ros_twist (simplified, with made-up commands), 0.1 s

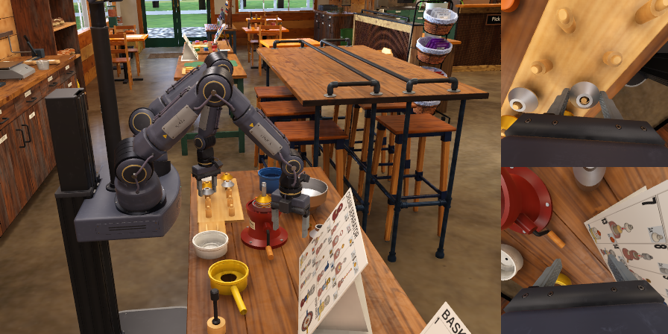R 522 -260 882, 0 0 -100, 80 -60 0, 89. L 274 279 786, 0 0 -100, -86 -51 0, 57. Base. Camera 272 -1530 1602, 9 93 -37, 99 -11 -2

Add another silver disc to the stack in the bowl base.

right_twist: {linear: {x: 0.000, y: 0.000, z: 0.000}, angular: {x: 0.00, y: 0.00, z: 0.00}}
right_gripper: {position: 0.089}
left_twist: {linear: {x: 0.007, y: -0.023, z: 0.138}, angular: {x: 0.00, y: 0.00, z: 0.00}}
left_gripper: {position: 0.051}
cmd_vel: {linear: {x: 0.000, y: 0.000}, angular: {z: 0.00}}
